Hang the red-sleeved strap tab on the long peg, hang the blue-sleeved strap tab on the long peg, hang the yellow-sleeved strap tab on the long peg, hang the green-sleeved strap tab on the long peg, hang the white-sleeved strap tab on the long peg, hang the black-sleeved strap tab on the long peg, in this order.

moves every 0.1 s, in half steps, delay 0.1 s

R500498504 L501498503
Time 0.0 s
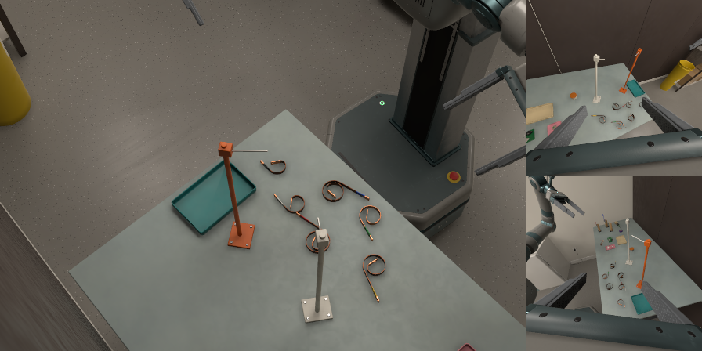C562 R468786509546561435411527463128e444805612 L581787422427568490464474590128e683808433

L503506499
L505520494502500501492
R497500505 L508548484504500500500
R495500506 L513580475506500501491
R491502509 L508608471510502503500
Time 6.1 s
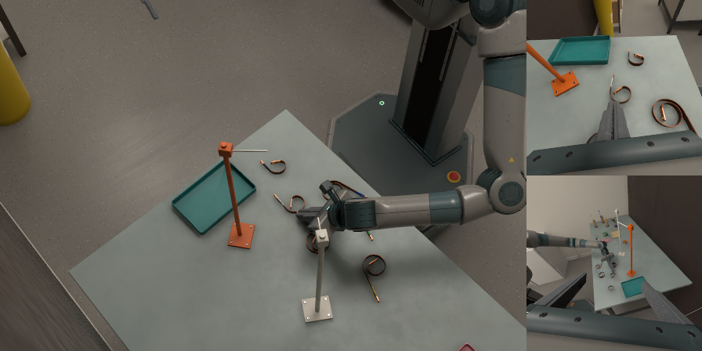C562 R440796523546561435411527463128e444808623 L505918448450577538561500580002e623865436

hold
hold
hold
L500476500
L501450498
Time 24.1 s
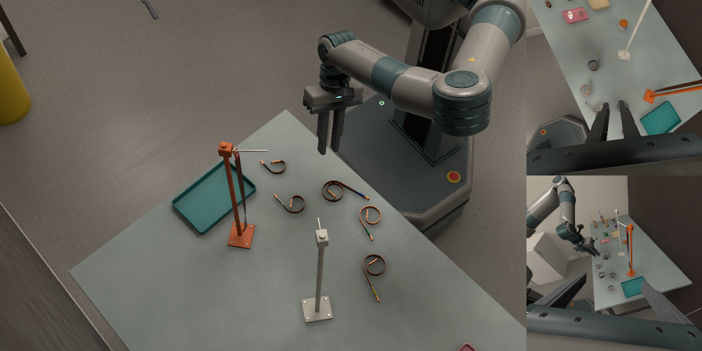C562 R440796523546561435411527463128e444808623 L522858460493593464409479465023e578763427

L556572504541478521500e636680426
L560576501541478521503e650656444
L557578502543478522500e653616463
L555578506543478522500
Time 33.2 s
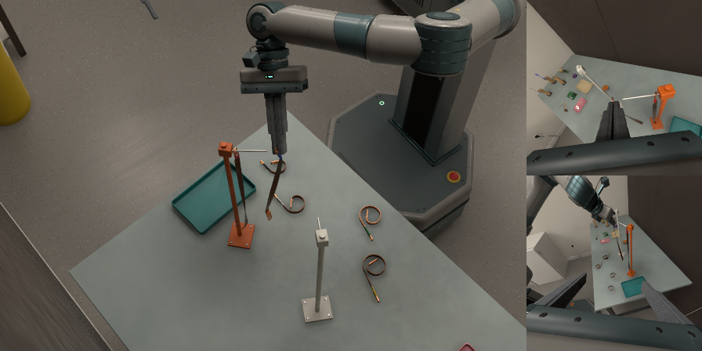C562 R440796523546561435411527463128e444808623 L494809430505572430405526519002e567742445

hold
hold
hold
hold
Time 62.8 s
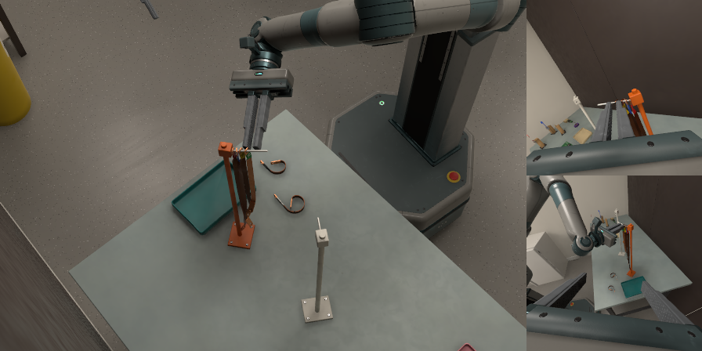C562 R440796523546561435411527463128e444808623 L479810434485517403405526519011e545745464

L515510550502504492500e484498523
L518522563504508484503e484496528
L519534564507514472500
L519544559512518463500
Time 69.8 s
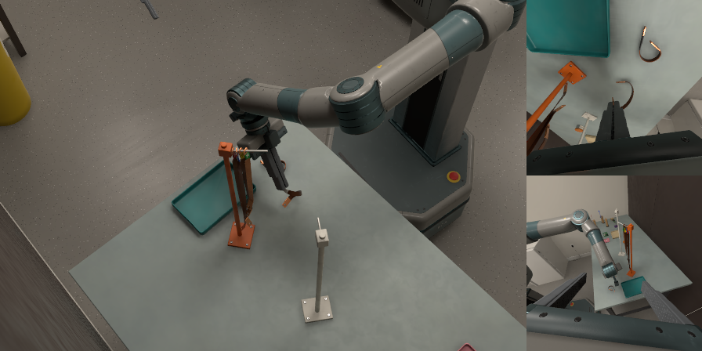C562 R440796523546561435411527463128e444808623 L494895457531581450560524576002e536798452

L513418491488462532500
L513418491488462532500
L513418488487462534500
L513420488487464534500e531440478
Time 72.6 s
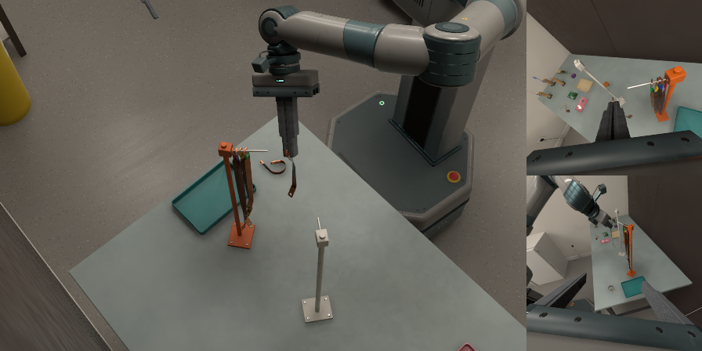C562 R440796523546561435411527463128e444808623 L499813431505573432407529524002e571745440

L471482494
L475492501
L485498503499500502500
hold
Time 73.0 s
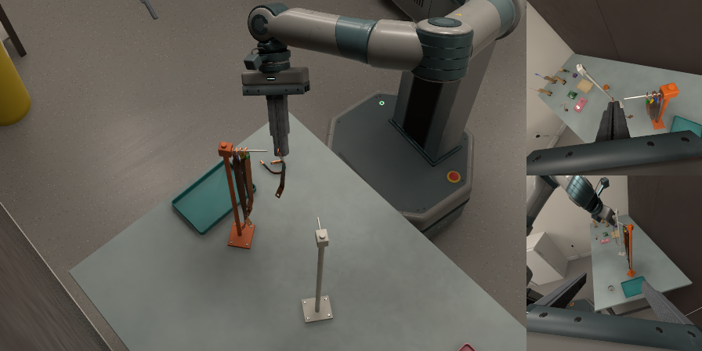C562 R440796523546561435411527463128e444808623 L494810430506572431405526519002e568744443

hold
hold
hold
hold
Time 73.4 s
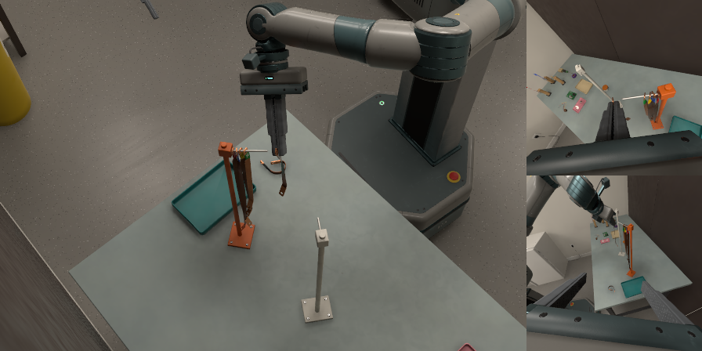C562 R440796523546561435411527463128e444808623 L494810430505572431405526519002e567744443

hold
hold
hold
hold
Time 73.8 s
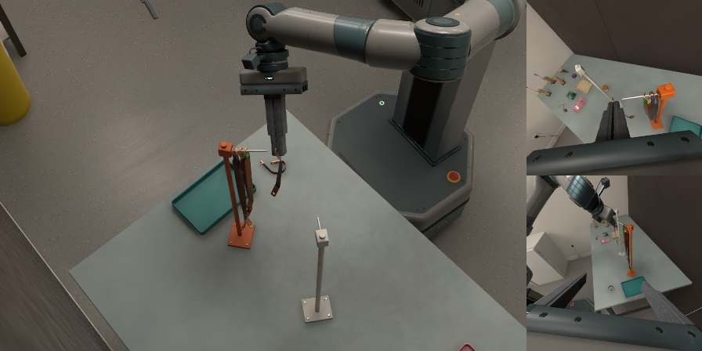C562 R440796523546561435411527463128e444808623 L493810430505572431405526520002e567744443

L493498501
L482498504
L477500506
L477502506
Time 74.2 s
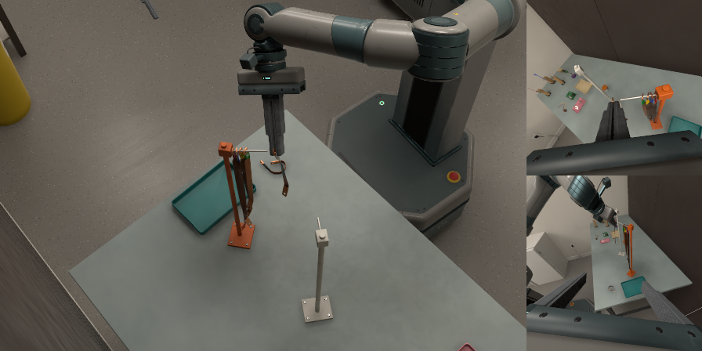C562 R440796523546561435411527463128e444808623 L492810430505572431405526519002e566744444

L479504505
L479504505
L474506507
L467508508
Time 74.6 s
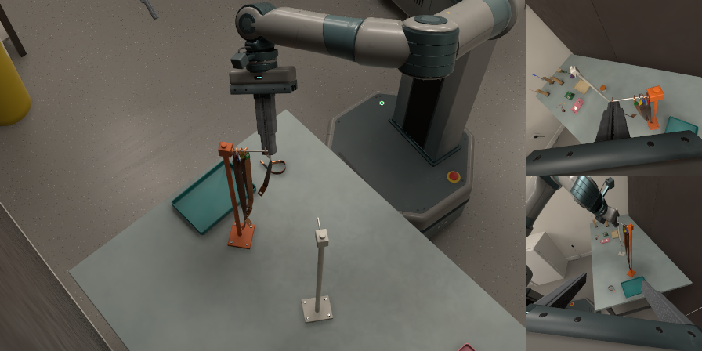C562 R440796523546561435411527463128e444808623 L488811431505572431405526519002e562745446

L462510508
L465510507
L477506506
L489504504
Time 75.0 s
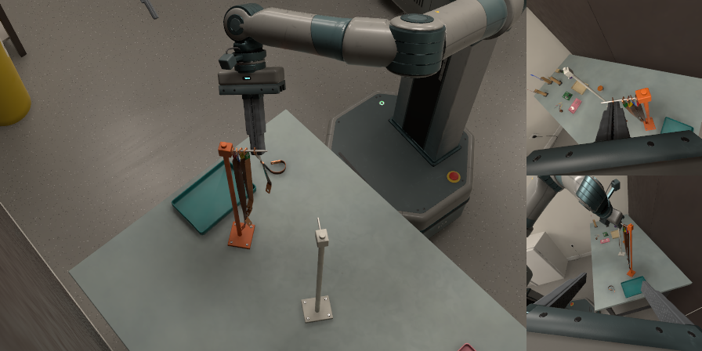C562 R440796523546561435411527463128e444808623 L482813432506572431405526519002e557747449

hold
hold
hold
hold
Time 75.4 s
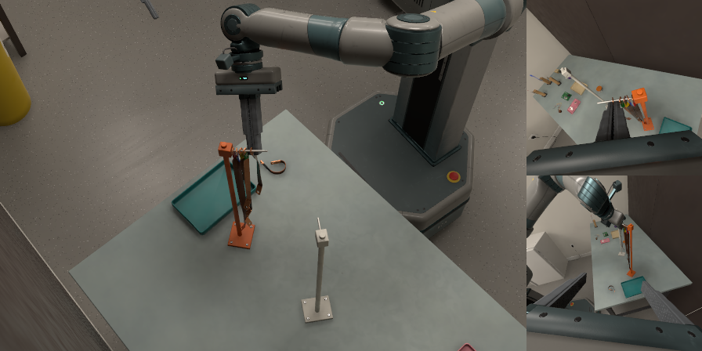C562 R440796523546561435411527463128e444808623 L481813433505572431405526520002e556748449

hold
hold
hold
L504498500500500500510
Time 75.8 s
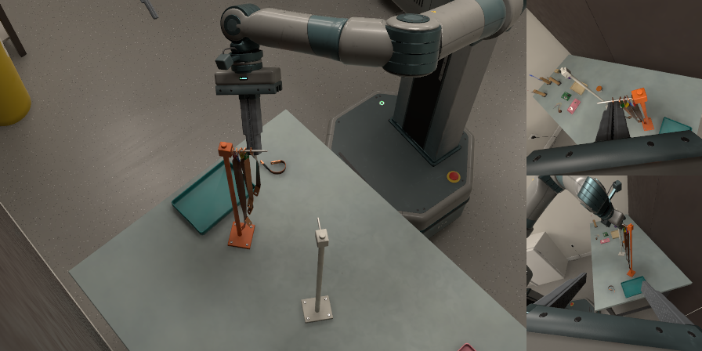C562 R440796523546561435411527463128e444808623 L480813433505572431405526520002e556748449

L504498500500500500509
hold
hold
hold
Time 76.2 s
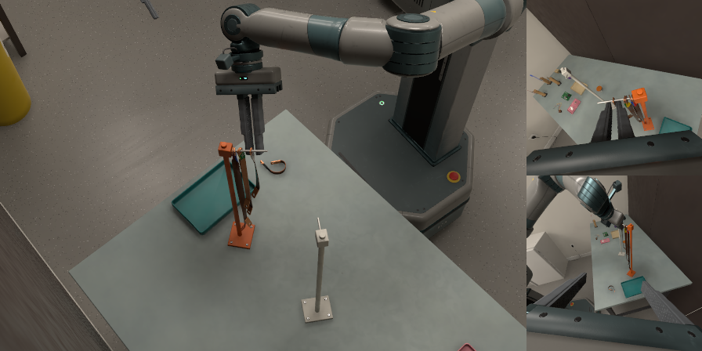C562 R440796523546561435411527463128e444808623 L481813433505572431405526520011e556748449

hold
hold
L505494512
L506490528502502501500
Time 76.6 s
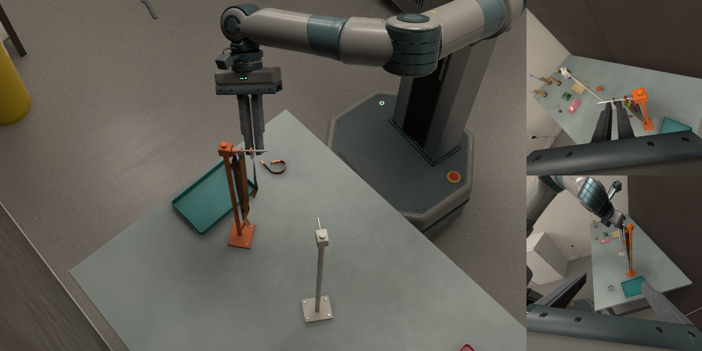C562 R440796523546561435411527463128e444808623 L481813433505572431405526520011e556748449

L508492556502508501500
L509502574503518499503
L508518585505532498500
L508532582508542497500e508498493
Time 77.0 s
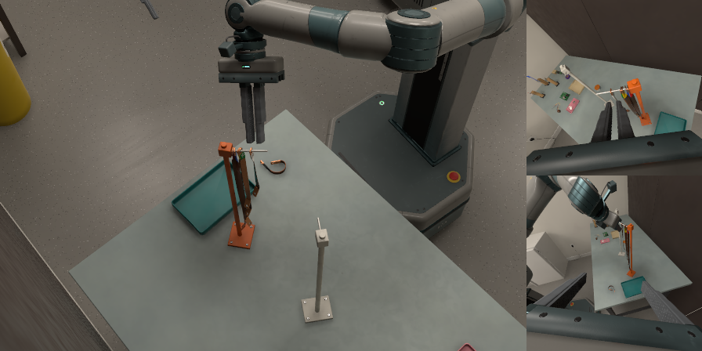C562 R440796523546561435411527463128e444808623 L481813441501572431407526525011e556746451

L507546575508548497500
L506556568508550497505
L504564563510550498500
L503568560511550496500
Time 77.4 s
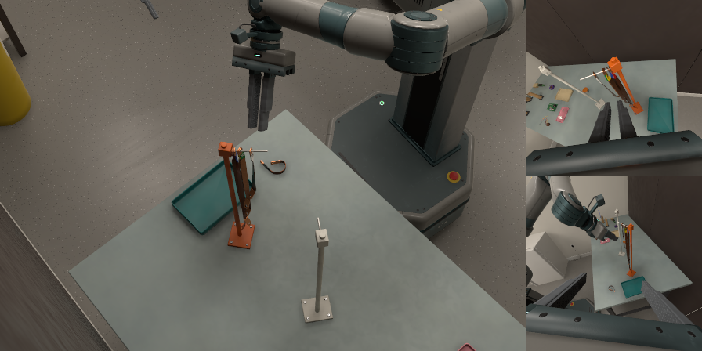C562 R440796523546561435411527463128e444808623 L481820453485575435416525549016e558746449

L502572557511550496500
L504574554509552496500
L503576551508552497500e514542464
L503576547510552498504e516546463
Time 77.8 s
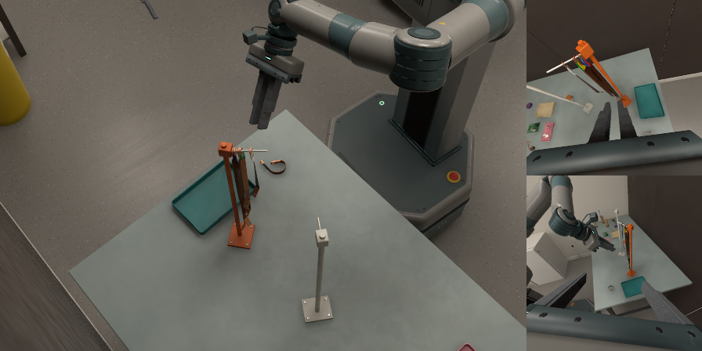C562 R440796523546561435411527463128e444808623 L481832462470578445434524571016e560751444

L503578547510552498500e517550462
L502578544511552496500e518556460
L502580544511552496500e518558460
L502580539510552498500
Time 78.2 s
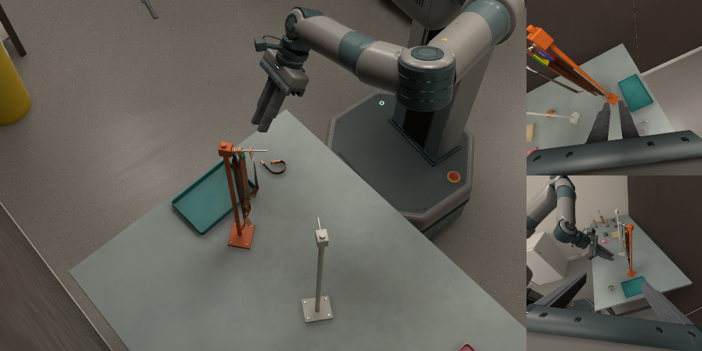C562 R440796523546561435411527463128e444808623 L481844469458581460456521588020e562758438

L502582539510552498500
L503582538508552497503
L502584537508552497500e520564465
L502584535508552497500e521560468
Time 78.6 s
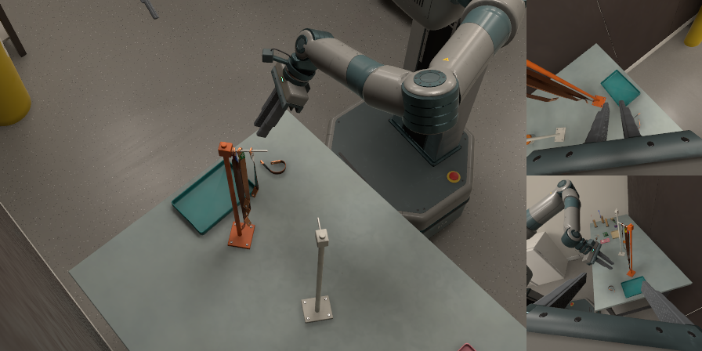C562 R440796523546561435411527463128e444808623 L481857475450584476483517597023e565768432

L503584533510552498500e521558472
L502584530510550498503
L503584529510550498500
L503584526510550498500
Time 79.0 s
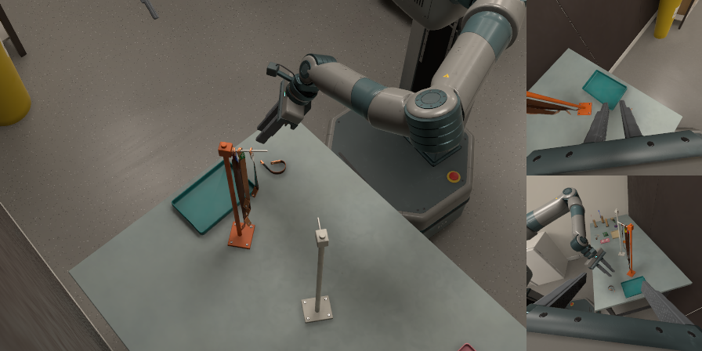C562 R440796523546561435411527463128e444808623 L481871480448585495511513599026e568777428

L502586523510552498500e502544492
L502588523508552497500e496536496
L503586521508552497500e492544498
L503588520508552497500e492560498
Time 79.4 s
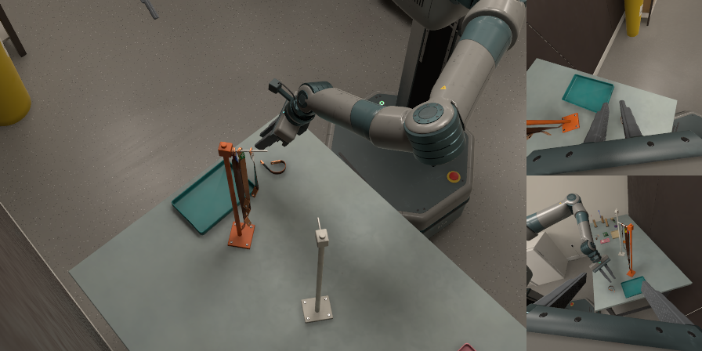C562 R440796523546561435411527463128e444808623 L480885484450586513538508592026e570784426

L503586515510552498500e491572500
L503588513510550498500e488574501
L503580508509546500500e492576503
L501572507507542499500e490580506
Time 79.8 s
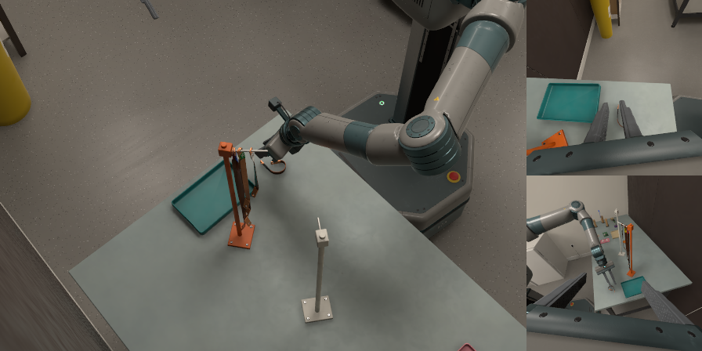C562 R440796523546561435411527463128e444808623 L481899487458586531562502578026e569794425

L502556505504532500500e498570504
L502540505504522500500e495556506
L503524504e498534504
Le499518502
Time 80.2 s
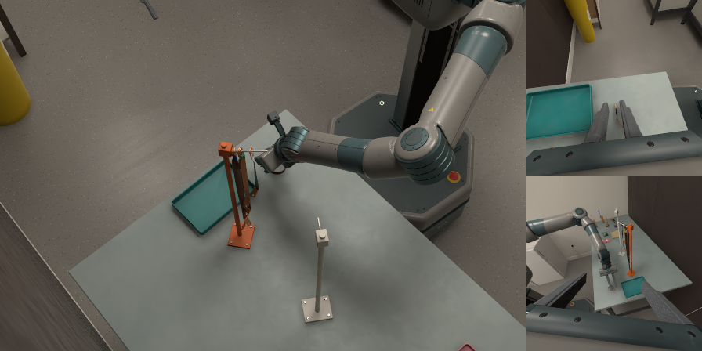C562 R440796523546561435411527463128e444808623 L480908487465585540575500567026e568804426

hold
hold
hold
hold
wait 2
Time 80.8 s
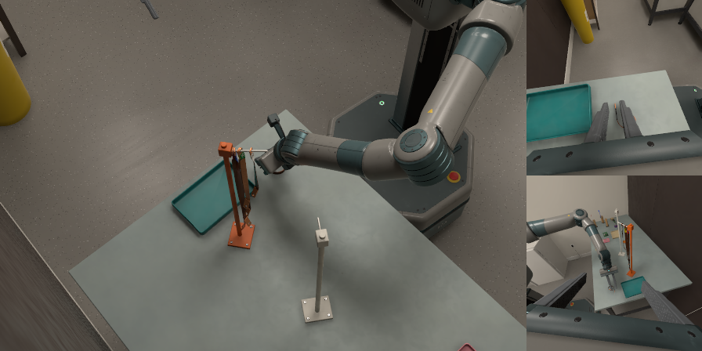C562 R440796523546561435411527463128e444808623 L480909487465584541575500566026e568806426

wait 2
L504514502497500501486
L504532500
L506544501
L504544500500502500500
L504534502
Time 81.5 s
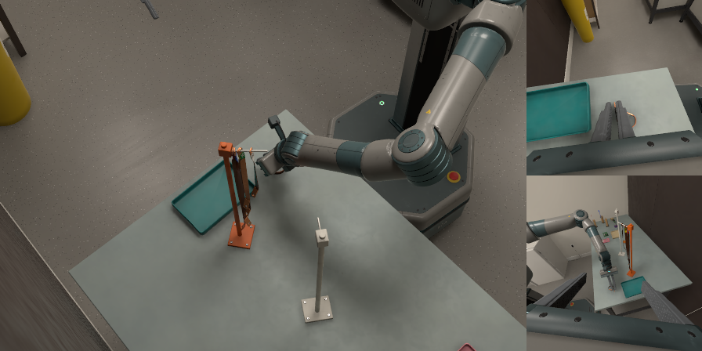C562 R440796523546561435411527463128e444808623 L481913487465585540575500566012e567808427

L504522502
L505516503500500500488
hold
hold
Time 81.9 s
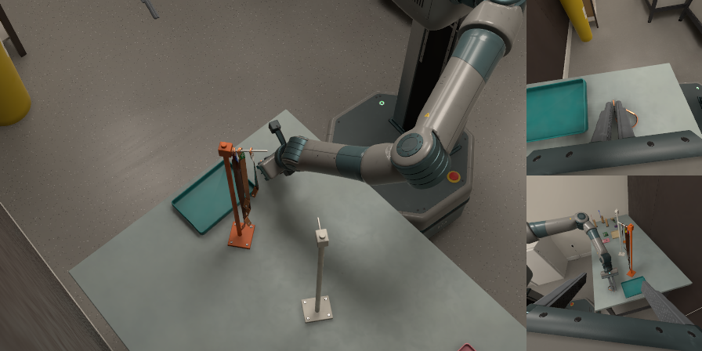C562 R440796523546561435411527463128e444808623 L481917487465585540576500565002e567812427

hold
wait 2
L503478499
L504456496497498501500
L507432495496490504500
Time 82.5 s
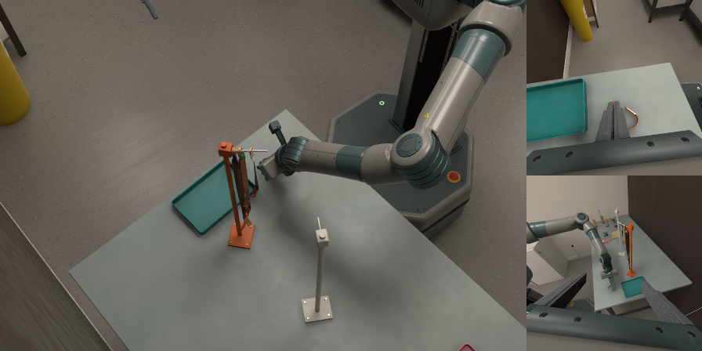C562 R440796523546561435411527463128e444808623 L481917487465585540576500565002e567812427

L512422495494480508500e525444481
L516416495493470514500e550472472
L515410492491462518500e577516463
L513404487490458520500
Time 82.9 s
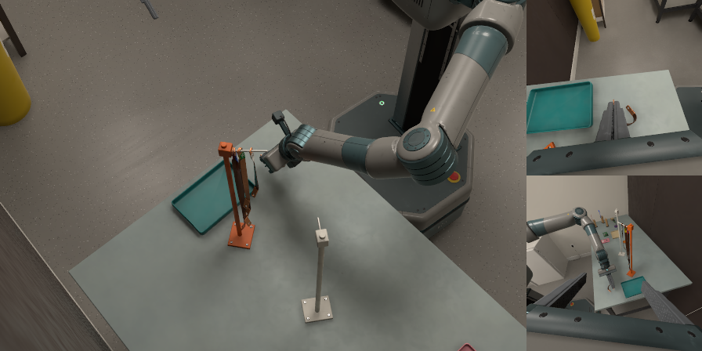C562 R440796524546561435411527463128e444808623 L482907486459585534570505571002e570803424

L512400481489454521500
L510398476488454523500
L511400474488454523500
L512402472488454523500e527512491
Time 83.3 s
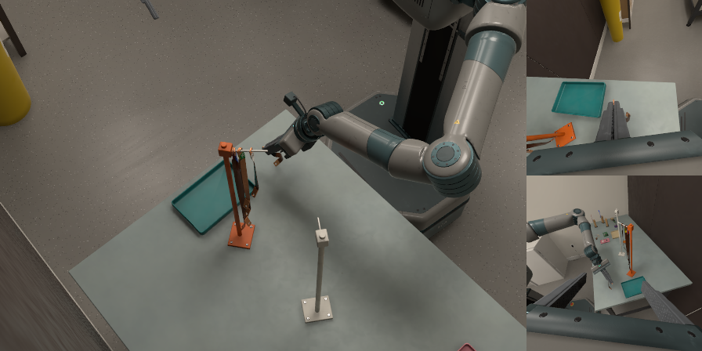C562 R440796523546561435411527463128e444808623 L484892484445581518551516585002e582808420

L514404469488454523500e513508497
L515406467488454523500
L516408463486454522500e489496504
L517410462486454522500e481496506
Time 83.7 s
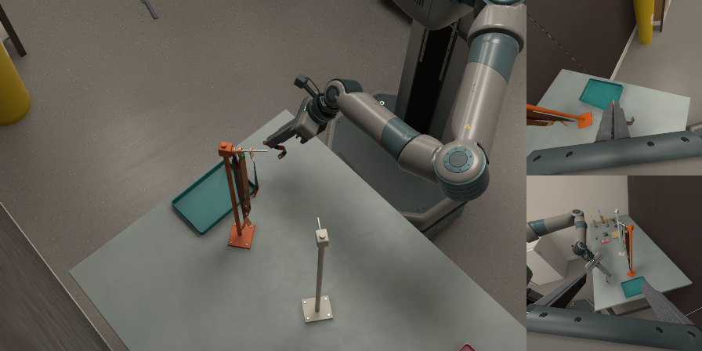C562 R440796523546561435411527463128e444808623 L486877479433574498526526593002e586810418

L517410457486454522500e472490511
L518414455487454520500e467488512
L518414451487454520500e462474512
L519416449487454520500e455468518
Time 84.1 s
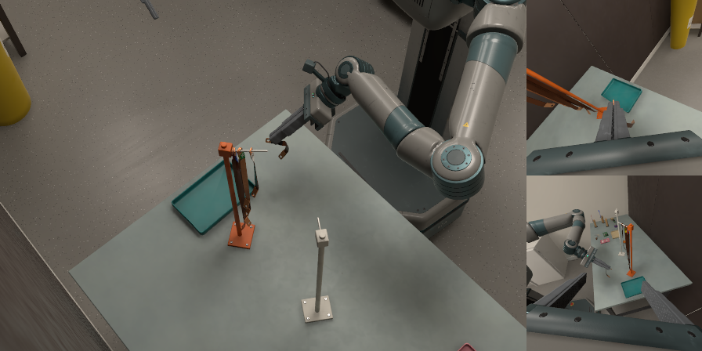C562 R440796523546561435411527463128e444808623 L489863473428565476499534594002e584808419

L518418446487454520500
L518422446487452520500
L519422445487454520500e454462519
Re500500496 L519422445486454520500e448438523
